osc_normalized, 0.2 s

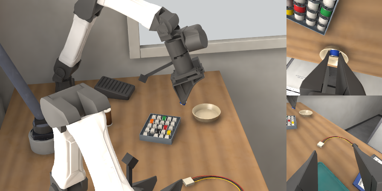R 289 -380 127, 77 59 -23, 63 -69 35, 75. L 429 53 64, 31 -23 -92, 26 95 -15, 19. Camera 144 -1192 859, 11 85 -52, 99 -16 -5

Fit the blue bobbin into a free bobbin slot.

[0.000, 0.000, 0.000, 0.000, 0.000, 0.000, -1.00, -0.134, 0.027, 0.011, 0.005, 0.191, 0.102, 0.52]
